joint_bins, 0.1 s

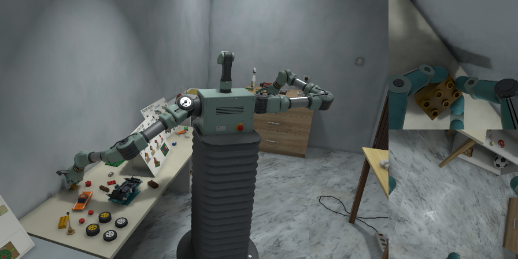R joints 88 101 -62 134 -99 86 -128, 346 -380 393, 51 30 -81, 70 -69 19, 142, tips 0 -82 147, 71 41 147, -71 41 147. L joints 134 128 -132 57 -117 44 -19, 98 865 27, 34 46 -82, 49 66 57, 20, tips 0 11 142, 21 -4 145, -21 -5 145. Torso joints 427. Base. Camera -1353 449 901, 91 -19 -37, -20 -98 2

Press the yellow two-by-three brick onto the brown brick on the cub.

128 128 128 128 128 128 128 255 128 128 128 128 128 128 128 128 128 117 126 135 141 118 133 149 9 128 129 128 129 127 129 128 128 129 128 128 128 128
